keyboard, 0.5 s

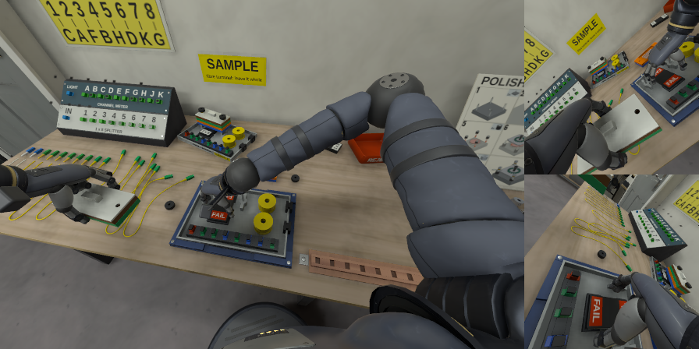R -134 486 306, 0 100 0, -83 0 56, 85, tips 14 -3 124, 24 96 125, 6 97 125, -10 40 66, -22 39 59. L -374 358 234, 0 100 0, -26 0 -97, 65, tips 15 -6 125, 24 -86 126, 6 -86 126, -10 -43 56, -22 -42 51. Base. Head -15 48. Camera 1331, 0 74 67, 100 0 0

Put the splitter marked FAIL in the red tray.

R> d1 f24 s1 q18 l1 L> x15
